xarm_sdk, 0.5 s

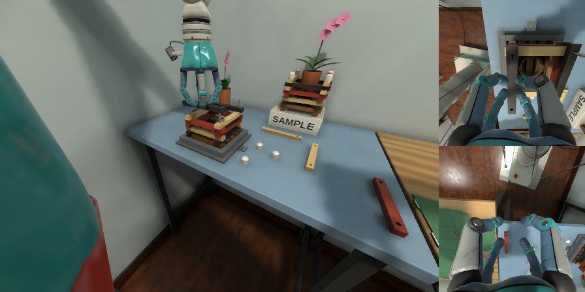R 301 -59 164, 1 0 -100, 50 86 1, 44, tips 0 -28 123, 28 0 123, 0 29 123, -28 0 123. L 373 360 135, 0 0 -100, 56 83 0, 20, tips 0 17 122, 17 0 122, 0 -17 122, -17 0 122. Base. Head 45 33. Camera 140 63 245, 59 59 -54, 71 -71 0
right.set_servo_cartesian([300.9, -58.6, 164.2, 179.5, 0.3, 149.7])
right.set_gripper_position(293)
right.move_thumb(0.0, -28.3, 123.3)
right.move_index(28.2, 0.0, 122.7)
right.move_middle(0.0, 28.6, 123.1)
right.move_ring(-28.3, 0.0, 123.0)
left.set_servo_cartesian([372.5, 359.7, 135.0, -179.9, 0.1, 146.1])
left.set_gripper_position(137)
left.move_thumb(0.0, 16.9, 121.9)
left.move_index(16.6, 0.0, 121.9)
left.move_middle(0.0, -16.8, 121.8)
left.move_ring(-17.0, 0.0, 121.9)
base.move(0.0, 0.0, 0.0)
head.move(45.0, 32.9)

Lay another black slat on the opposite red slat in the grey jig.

right.set_gripper_position(294)
right.move_index(28.8, 0.0, 122.7)
right.move_middle(0.0, 28.9, 123.2)
right.move_ring(-28.6, 0.0, 123.1)
left.set_servo_cartesian([373.3, 360.5, 120.0, -180.3, 0.2, 146.6])
left.set_gripper_position(35)
left.move_thumb(0.0, 3.5, 114.4)
left.move_index(-1.4, 3.0, 111.9)
left.move_middle(-1.0, 1.2, 111.8)
left.move_ring(1.9, 3.0, 111.9)
